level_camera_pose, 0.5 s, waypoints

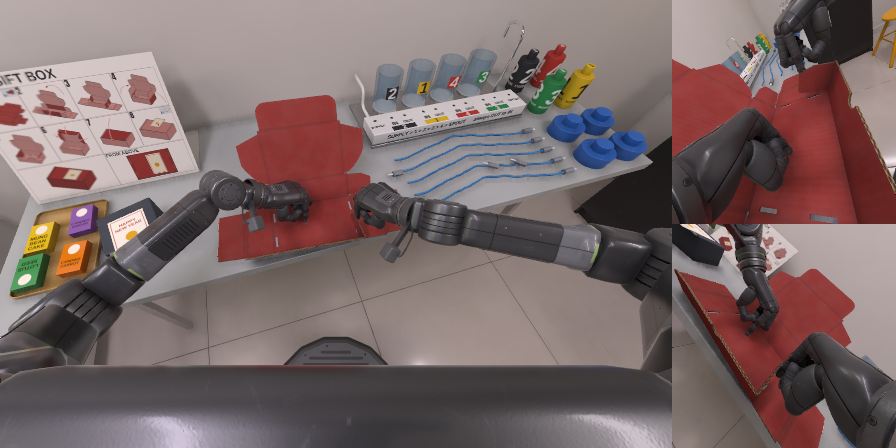R 56 536 357, -24 94 25, -65 -35 68, 0, tips 21 44 80, 17 49 125, 6 44 74, -10 40 66, -23 39 60. L -83 581 381, 23 97 0, -82 19 -54, 0, tips 21 -44 80, 17 -47 124, 7 -44 74, -10 -40 66, -22 -39 60. Base. Head 0 58. Camera 1456, 0 85 53, 100 0 0
R514634339476594525435465568000t500500500i500500500m500500500r500500500l500500500 L479645345523597500418519446000t500500500i500500500m500500500r500500500l500500500 B500500500 E500500

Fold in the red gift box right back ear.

R531636352476596516449473582000i500499500l500499500 L479649345522598498418518446000t501500500i497482504r500500501l500500501
